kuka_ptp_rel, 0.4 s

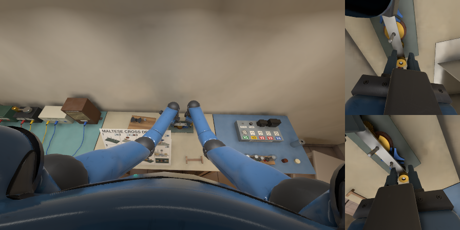R joints -15 26 54 0 -80 -51, 559 -85 67, 0 0 -100, 92 -40 0, 28. L joints -21 24 56 0 -81 -89, 538 41 68, 0 0 -100, -94 35 0, 28. Torso joints 831. Base. Camera 98 7 941, 51 5 -86, 9 -100 0

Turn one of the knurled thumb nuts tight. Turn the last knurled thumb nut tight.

R: PTP_REL {A1 2.96, A2 -3.38, A3 5.36, A4 -0.03, A5 -2.02, A6 -2.96}
L: PTP_REL {A1 3.63, A2 -0.11, A3 -0.02, A4 0.05, A5 0.10, A6 -3.64}
